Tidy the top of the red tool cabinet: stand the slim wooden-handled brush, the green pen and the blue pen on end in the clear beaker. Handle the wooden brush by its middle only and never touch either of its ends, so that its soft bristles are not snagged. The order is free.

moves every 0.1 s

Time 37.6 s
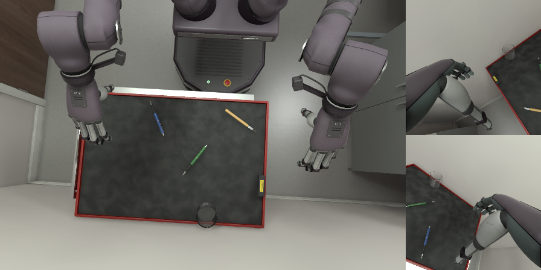C585 R435675281500600500494500400114t515476637i521609641m504609641r487610636l472611618e444648395 L561673265500600500506500600114t515524637i521391641m504391641r487390636l472389618e591651374

R500499501 L500499501
Rm500498500
Ri498500500m500476498r500488501l500497502
Ri496500500m501444479r501451491l498472508
Ri495500500m502436453r502430464l501433494
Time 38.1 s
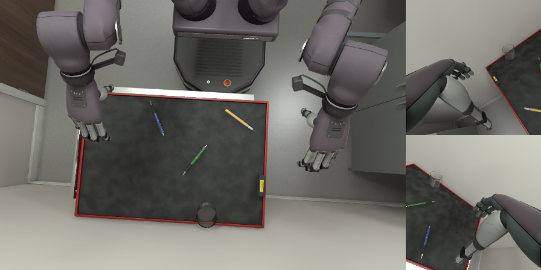C585 R435675281500600500494500400102t515476637i519609641m504577635r488587636l471601623e444648395 L561673265500600500506500600114t515524637i521391641m504391641r487390636l472389618e591651374

Ri496500500m502459448r503444439l505427459
Rm502485466r502475454l506460441
Rl504491459
Rm500499496r501500492l502502483
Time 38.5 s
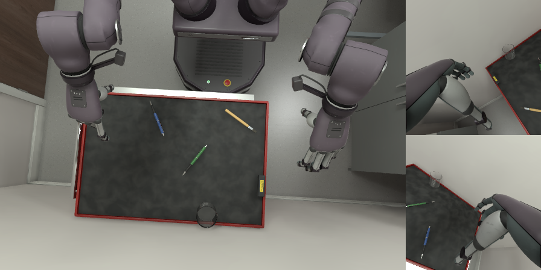C585 R435675281500600500494500400082t515475637i515609641m507535582r491531577l477531569e444648395 L561673265500600500506500600114t515524637i521391641m504391640r487390636l472389618e591651374

Rt500501500i500499500m500500498r500501493l501501494
R503502500500498499500t500511502i500488500
R506505498500494498500t500514502i500488500
R512514492501489497500t500514502i500489500
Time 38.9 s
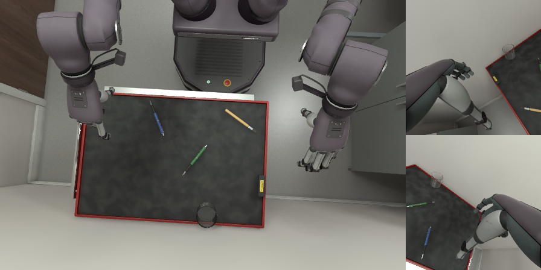C585 R436676281501600500496500400068t515484639i515599641m507535580r491532570l478532563e444648394 L561673265500600500506500600114t515524637i521391641m504391641r487390636l472389618e591651374

R519524486502486497500i500488500
R528535480502483496500i500488499
R535543476502482495500i500488493
R539548473502482495500t500505498i500488485
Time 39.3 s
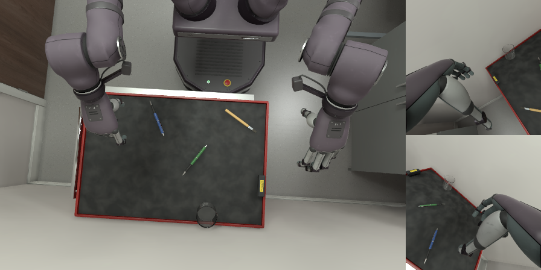C585 R443685275505600503513502401051t515493640i515583638m507535580r491532570l478532563e443650388 L561673265500600500506500600114t515524637i521391641m504391640r487390636l472389618e591652374

R541550472502482495500t500508496i500489485 L501499502
R541551471502482495500t500510491i500489491
R541552471502482495500t500511485i501489497
R541552471501482495500t499511486i500493499
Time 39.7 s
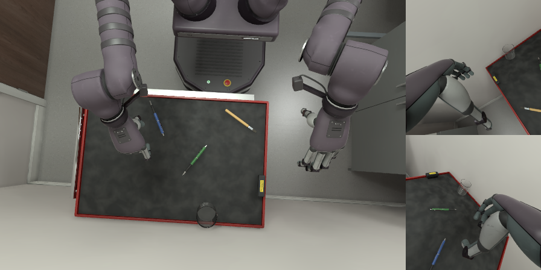C585 R456702266509599507533504406030t516506630i515567623m507535580r491532570l478532563e443655377 L561673265500600500506500600114t515524637i521391641m504391640r487390636l472389618e591651374

R541553471501483495500t499511492i500495500
R541553472501483494500t500510497i500496500
R540553472502482495500t500504499i500499499
R540554472502482495500t500505498i501494497m500500498r500501499l500500498
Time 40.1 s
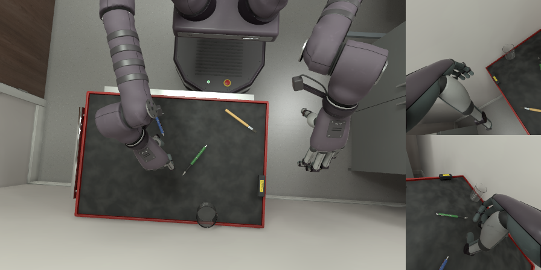C585 R469719257512599511551503414015t515518622i516562623m507535580r491532570l478532563e444664363 L561673265500600500506500600114t515524637i521391641m504391641r487390636l472389618e591651374

R539555473502482495500t500502500i500499500m500499500r500500501l500500499
R536553475501482495500t501503500m500500501r500500501l500500501
R532550478501482494500i500498500m500500501l500500501
R524542483501484495500t501509498i502490496m500501497r500501497l500501498
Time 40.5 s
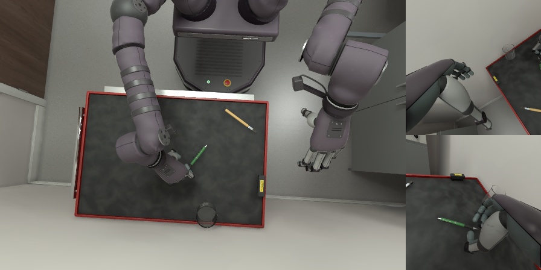C585 R481735248515598516567502426011t516522621i516560622m507535580r491532570l478532563e447678348 L561673265500600500506500600114t515524637i521391641m504391640r487390636l472389618e591651374

R515532489502485495500t500501500i500500501m500501500r501500500l500500499
R508520495501489497500t500499501i499504502m500500501r500500501l500500501
Rt500497501
R501504500500497499500
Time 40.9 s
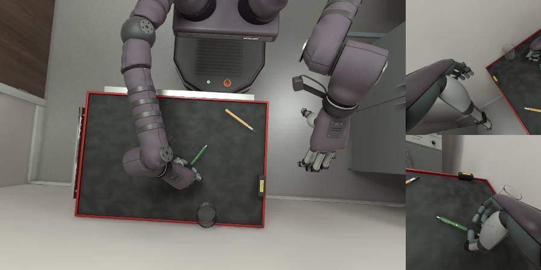C585 R485744245516597520577500436009t516523622i516560623m507535579r491533570l478532563e450689341 L561673265500600500506500600114t515524637i521391641m504391640r487390636l472389618e591651374

hold
hold
hold
R501500502
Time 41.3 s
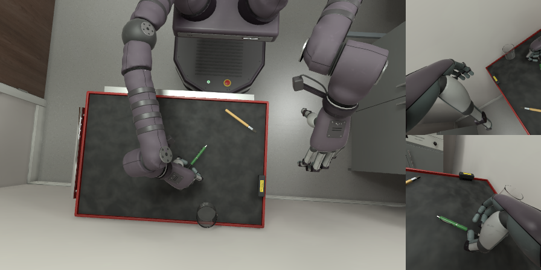C585 R485744245517597520577500436009t516523622i516560623m507535579r491533570l478532563e451690340 L561673265500600500506500600114t515524637i521391641m504391640r487390636l472389618e591651374

R500504502
R500511502
R499518501
R500522501
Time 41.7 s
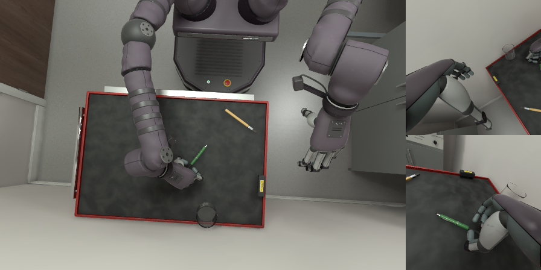C585 R485748245517597520577500436009t516523622i516560623m507535579r491533570l478532563e450690340 L561673265500600500506500600114t515524637i521391641m504391640r487390636l472389618e591651374

R500520501
R500515501
R500509501
hold
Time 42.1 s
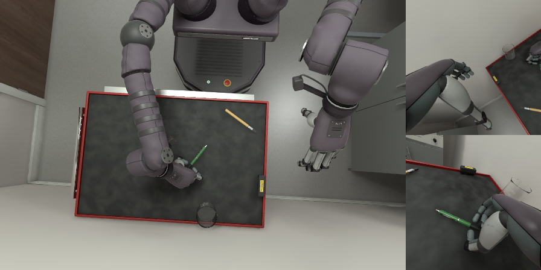C585 R485752245517597520577500436009t516523621i516560623m507535579r491533570l478532563e449691340 L561673265500600500506500600114t515524637i521391641m504391640r487390636l472389618e591651374

hold
hold
R500502501t500504501i501495501
R500500501
Ri501495500
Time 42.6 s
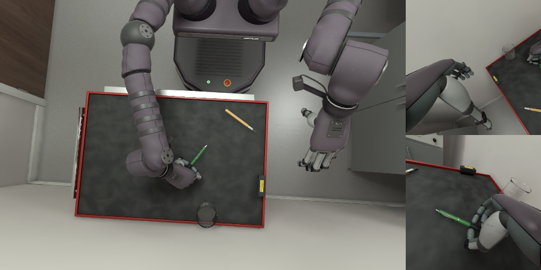C585 R485752245517597520577500436004t517526622i517556623m507535579r491533570l478532563e449692340 L561673265500600500506500600114t515524637i521391641m504391640r487390636l472389618e591651374

Rt500503500i500495500
Ri500495500
Rt500503500i500495500
Rt500503500i501495500
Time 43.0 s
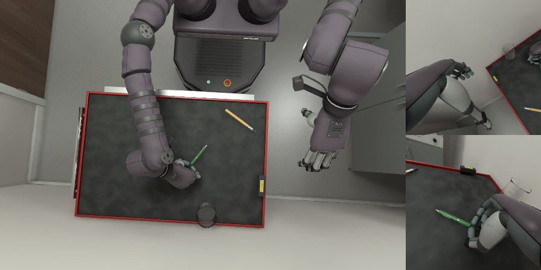C585 R485752245517597520577500436000t517529621i517551623m507535579r491533570l478532563e449692340 L561673265500600500506500600114t515524637i521391641m504391640r487390636l472389618e591651374

Rt499499500i500499500
R500501502t499501499i500498498m500500499r500500498l500500499
Rt500503499i501497498m500500496r500500496l500500497
hold
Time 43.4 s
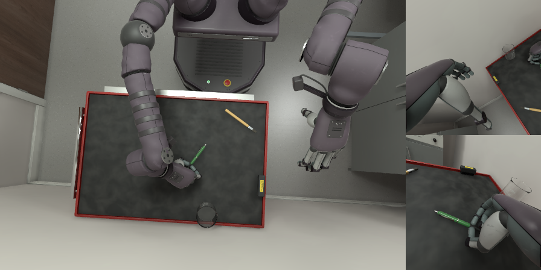C585 R485752245517597520577500436000t517530621i518550623m507535576r491533567l478532561e449692340 L561673265500600500506500600114t515524637i521391641m504391640r487390636l472389618e591651374

Rt500503499i500496498m500500496r500500496l500500497
R501499502m500500496r500501496l500501497
R501496501m500500496l500501497
R501490501m500500496r500501497l500501497
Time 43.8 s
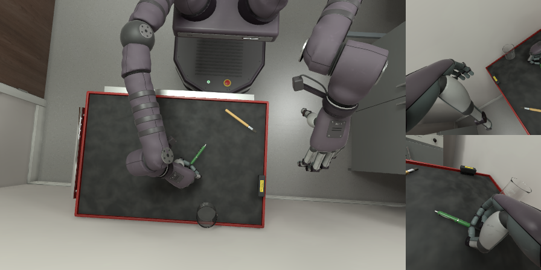C585 R485752245517597520577500436000t517531621i517550622m507535571r491534563l478533557e449691340 L561673265500600500506500600114t515524637i521391641m504391640r487390636l472389618e591651374

R501479499499500501500t500501500i500497499m500501497r500501497l500501497
R502469498496499502500m500501499r500501499l500501499
R503460494491498505500m500501501r500500501
R504455491485496508500m500500502l500500501
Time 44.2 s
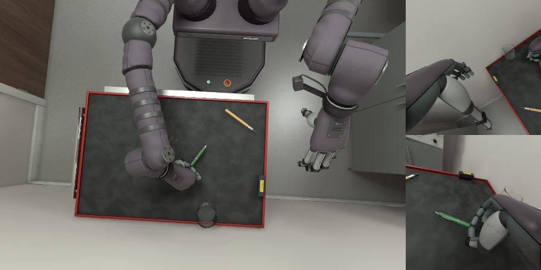C585 R486743243513598515578499437000t517530621i517550623m507536570r491534562l478534555e451689340 L561673265500600500506500600114t515524637i521391641m504391641r487390636l472389618e591651374

R506453487481495510500l500499501
R507454484479494512500
R509456480478494512500
R509457477478494512500
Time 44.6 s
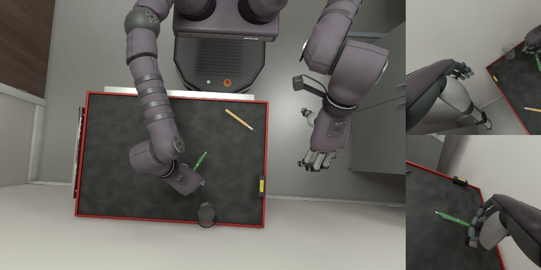C585 R487729237501600493582495443000t517530622i517550623m507536571r491534562l478533556e454682344 L561673265500600500506500600114t515524637i521391641m504391641r487390636l472389618e591651374

R510459475478494512500
R509461473478495512500
R509464471478495512500
R510466469478494512500
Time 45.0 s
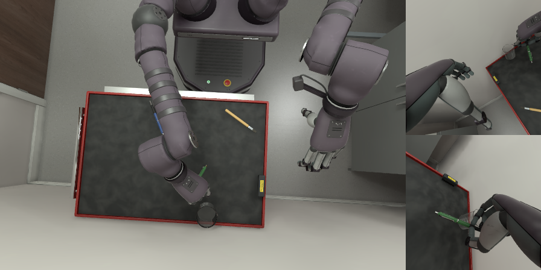C585 R490717226489595470586494449000t517530622i517550623m507536571r491534562l478533556e460679344 L561673265500600500506500600114t515524637i521391641m504391640r487390636l472389618e591651374

R511468468478494512500
R511470468478494512500
R511473468477494512500
R510475468477494512500
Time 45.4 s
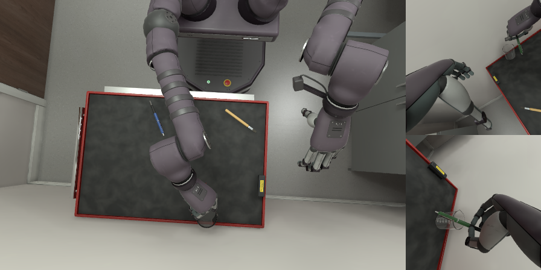C585 R493707214481583448590494457000t517530622i517550623m507536571r491534562l478533556e468681342 L561673265500600500506500600114t515524637i521391641m504391640r487390636l472389618e591651374

R510478468477494512500
R510481468478495512500
R510486469478495512500t501502499
R510490470478495512500t501503499i501495498l500501500
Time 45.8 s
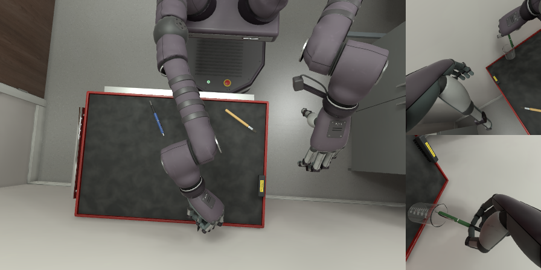C585 R496701203475565428593496464000t517530621i517550623m507536571r491534562l478533556e474685339 L561673265500600500506500600114t515524637i521391641m504391640r487390636l472389618e591651374

R508496473479495511500m500501499r500500499l500501499
R506500478482495510500t500504499m500501498r500501498l500501498
R504501486488497507500m500501498
R502501493493498504500
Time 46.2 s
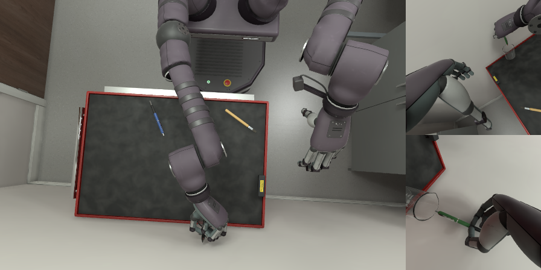C585 R497700195472549417595500468000t517530622i517550623m507537569r491535560l478534554e475688338 L561673265500600500506500600114t515524637i521391641m504391641r487390636l472389618e591651374

Rt500502499i500497499r500500501
Rm500499502r500499502l500499501
Rl500499502
Rm500499502
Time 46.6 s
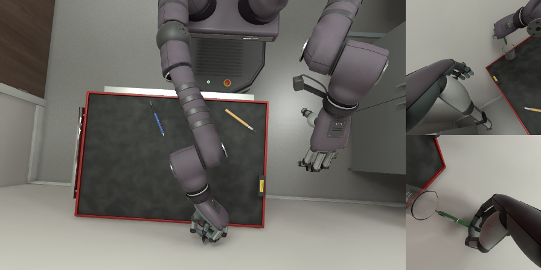C585 R498700194472547416595500469000t517530622i517550624m507536571r491534562l478533556e475689337 L561673265500600500506500600114t515524637i521391641m504391640r487390636l472389618e591651374

hold
hold
R499499503
R498498504
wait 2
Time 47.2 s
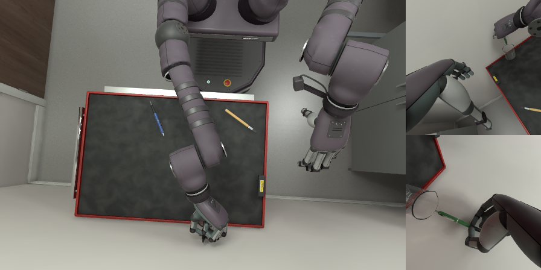C585 R497699195472547416595500469000t517530622i517550624m507535571r491534562l478533556e474688338 L561673265500600500506500600114t515524637i521391641m504391640r487390636l472389618e591651374

hold
hold
R501505503500500499500
R502512504
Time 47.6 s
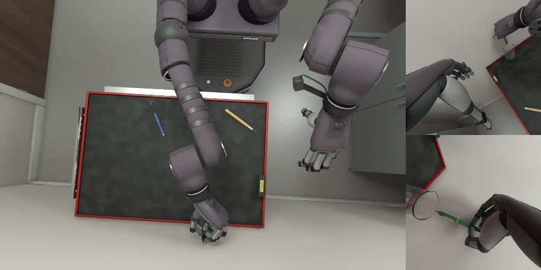C585 R498700195473547416595500469000t517530622i517550624m507535571r491534562l478533556e474687338 L561673265500600500506500600114t515524637i521391641m504391640r487390636l472389618e591651374

R503525507500501499500
R503536509500501499500
R503546512
R502549513501500499500
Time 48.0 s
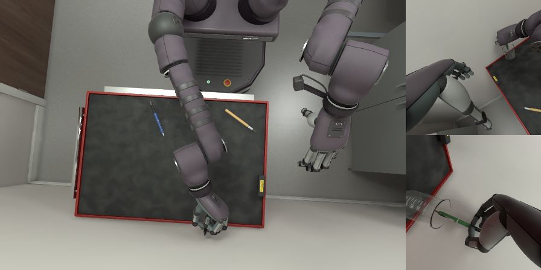C585 R499712197472547416595499468000t517530622i517550624m507535571r491534562l478533556e471683341 L561673265500600500506500600114t515524637i521391641m504391640r487390636l472389618e591651374

R502546512
R502540511
R501529508
R500520506
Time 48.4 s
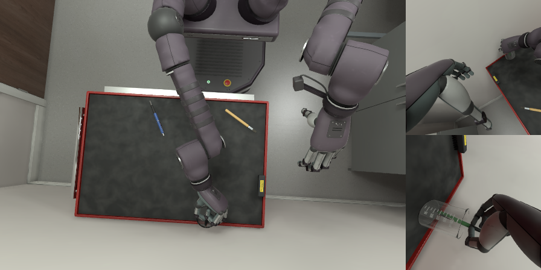C585 R499724200473548417595499468000t517530622i517550624m507535571r491534562l478533556e471680343 L561673265500600500506500600114t515524637i521391641m504391640r487390636l472389618e591651374

hold
R500505503
R500501502
hold
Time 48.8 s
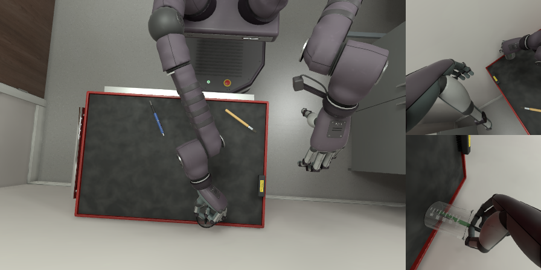C585 R499726201473548417595499468000t517530622i517550624m507535571r491534562l478533556e471680343 L561673265500600500506500600114t515524637i521391641m504391640r487390636l472389618e591651374

hold
Ri501496497m500500501r500500501l500500501
hold
hold
R501499501
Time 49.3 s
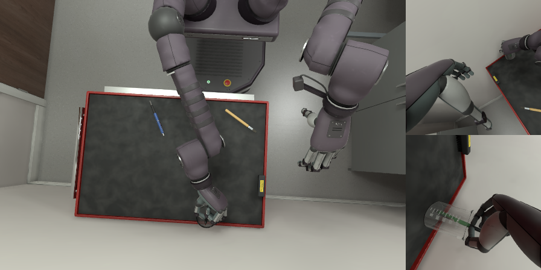C585 R499726201473548417595499468000t517530622i517550623m507535572r491534563l478533557e471680343 L561673265500600500506500600114t515524637i521391641m504391641r487390636l472389618e591651374

hold
hold
hold
hold
Rt500501500i500498499
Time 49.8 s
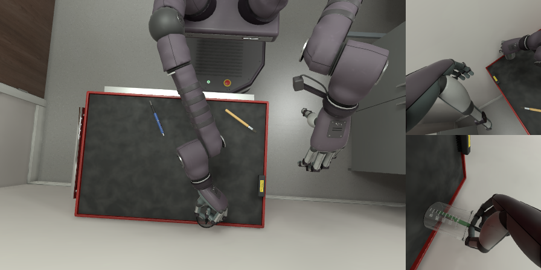C585 R500726200473548417595499468000t517530622i517550623m507535572r491534563l478533557e472680343 L561673265500600500506500600114t515524637i521391641m504391640r487390636l472389618e591651374

R500499502t501500500i500499500
Rt500498500i500502500
Rt499496500i500504500
Rt498492500i499511499m500500502r500499502l500499501
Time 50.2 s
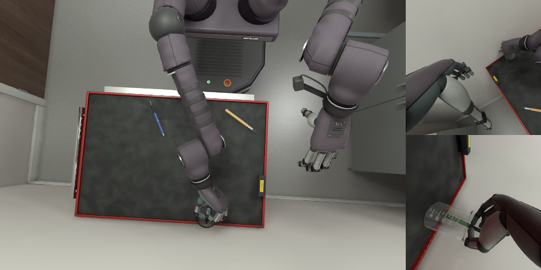C585 R500726201473548417595499468001t517528622i517552623m507535572r491534563l478533557e472680343 L561673265500600500506500600114t515524637i521391641m504391641r487390636l472389618e591651374

Rt499494500i499509499m500500505r500499504l500499503
Rt500498500m499500506r500499505l500499504
Rt500501500r500499504l500499504
Rm500500503
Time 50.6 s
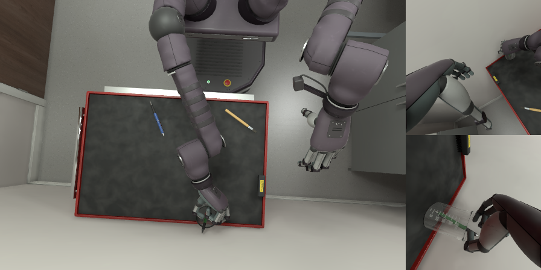C585 R500726201473548417595499468010t516523622i516561622m506535578r491533568l478532561e472680343 L561673265500600500506500600114t515524637i521391641m504391640r487390636l472389618e591651374

Ri500499500r500500501
R500498503m500500501r500500501
R500496506
R500493511
